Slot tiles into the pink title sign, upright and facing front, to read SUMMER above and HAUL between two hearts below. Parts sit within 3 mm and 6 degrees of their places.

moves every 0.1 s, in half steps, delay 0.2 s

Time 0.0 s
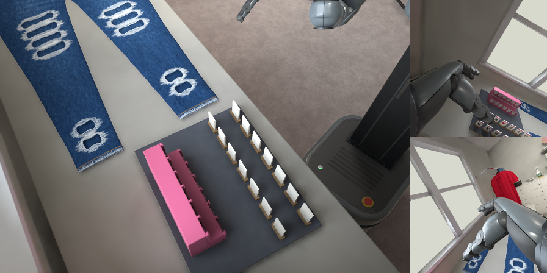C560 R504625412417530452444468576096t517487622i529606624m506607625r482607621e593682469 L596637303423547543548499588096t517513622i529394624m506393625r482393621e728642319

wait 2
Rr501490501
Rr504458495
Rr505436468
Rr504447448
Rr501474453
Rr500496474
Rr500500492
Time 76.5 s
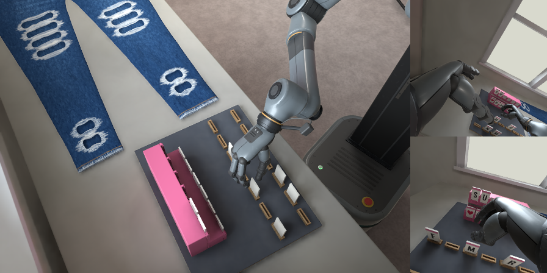C560 R521705339505590456409486461022t517528624i525566624m506566624r487540566e565672457 L596637303423547543548499588096t517513622i529394624m506393625r482393621e728642319

R505518503
R501508502
hold
hold
hold
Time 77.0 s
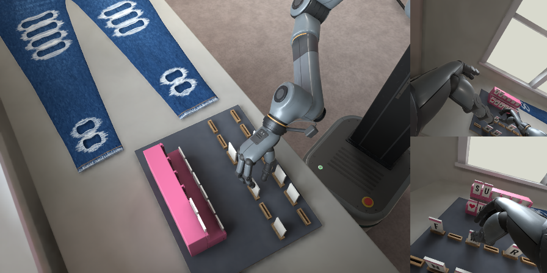C560 R523709340505590456409486461022t517528624i525566624m506566624r487540566e567674458 L596637303423547543548499588096t517513622i529394624m506393625r482393621e728642319

R500512500499500504500t500506500i500496500m500495500
R501526497500502506500
R502534499499502504500m500495500
R502530499t500505500i500496500m500495500
R500524500t500505500i500496500m500495500
R500514500t500505500i500496500m500495500
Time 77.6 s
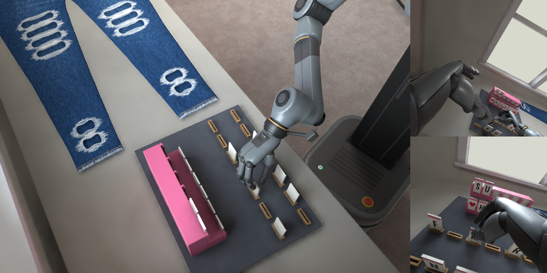C560 R523714340502590456409483461012t517533624i525562624m506561625r487540566e570676457 L596637303423547543548499588096t517513622i529394624m506393625r482393621e728642319

Rt500505500i500496500m500495500
Rt500505500i500496500m500495500
R500500500t500500499i500496500m500500499
R500500500t500500499i500495500m500500499
R500494500t500504499i500499500m500497499
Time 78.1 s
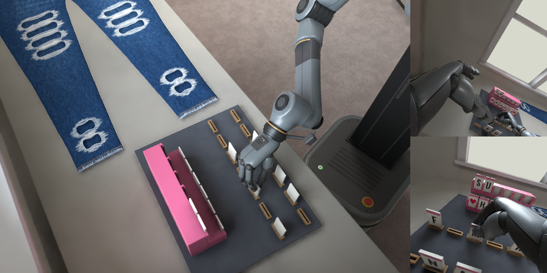C560 R523716340502590456409483461002t517538624i524557625m506556626r487540566e571676457 L596637303423547543548499588096t517513622i529394624m506393625r482393621e728642319

R497482499t501510498i500499499m500494499r500500499
R489466497t502516496i500497498m500492498r500500497
R477454495t502518494i500494497m500492496e472484498
R458444493497498497500t502516494i499492497m500492496r500500497e461476496
R439436488492498496500r500500497e453470492
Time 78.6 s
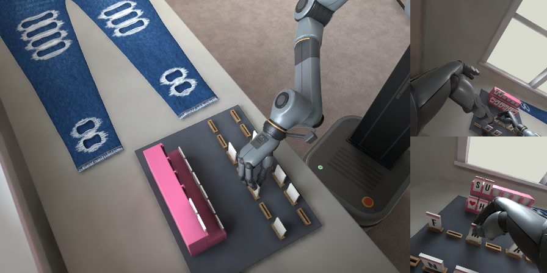C560 R522711339502590456409483461000t517540624i524557625m506555625r487540565e568674457 L596637303423547543548499588096t517513622i529394624m506393625r482393621e728642319

R428434485492498494500m500492496
R424436485492498494500r500500497
R424436485490498495500
R424440487490498495500r500501497
R422440485490498495500
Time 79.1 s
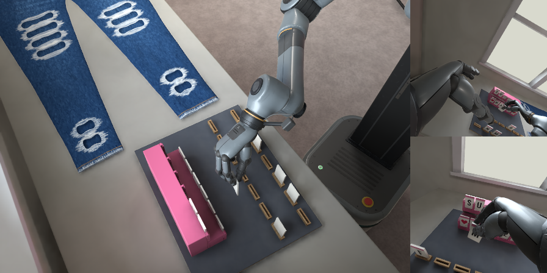C560 R505695335507586450409484461000t517540624i524557625m506554625r487540560e555665453 L596637303423547543548499588096t517513622i529394624m506393625r482393621e728642319

R420444486490498495500
R422452485492498496500t501515495r500501498
R428462485495500497500
R441480487496500499500
R460500492497500499500
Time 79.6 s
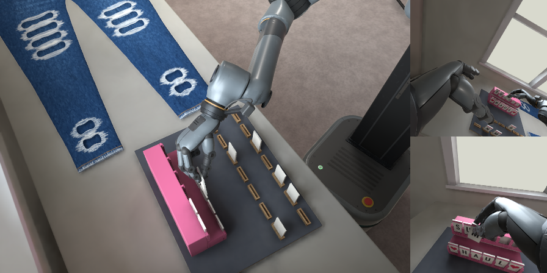C560 R484680331512581443410486460000t517540624i524556625m506554625r487542557e546655445 L596637303423547543548499588096t517513622i529394624m506393625r482393621e728642319

R480510496
R493510498
hold
hold
hold
